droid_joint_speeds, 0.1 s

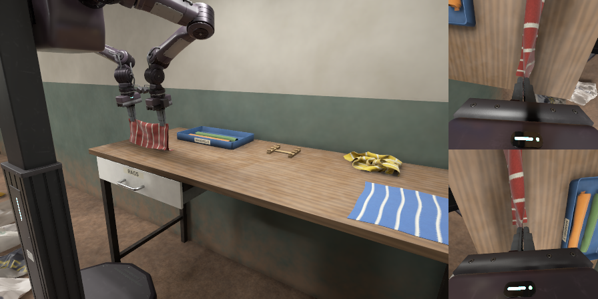R joints 74 27 -109 105 -65 -28 75, 390 -75 980, 14 0 -99, 99 0 14, 2. L joints 70 39 -105 109 -65 -31 66, 390 132 979, 14 1 -99, -99 -1 -14, 2. Torso joints 946. Base. Camera -428 -956 1202, 80 53 -28, 56 -83 0

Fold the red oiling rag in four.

[-0.18, 0.05, -0.20, 0.22, 0.28, -0.61, 0.06, 1.00, -0.20, 0.06, -0.19, 0.19, 0.35, -0.57, -0.04, 1.00, 0.000, 0.000, 0.000, 0.00]
